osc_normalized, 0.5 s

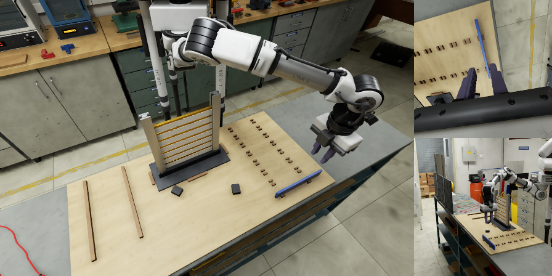R 635 458 194, 0 0 -100, 87 49 0, 26. Base. Camera 1018 149 695, -66 -5 -75, -6 100 -2

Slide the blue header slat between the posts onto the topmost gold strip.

[-0.001, 0.000, -0.367, 0.001, -0.001, 0.014, 0.53, 0.000, 0.000, 0.000]
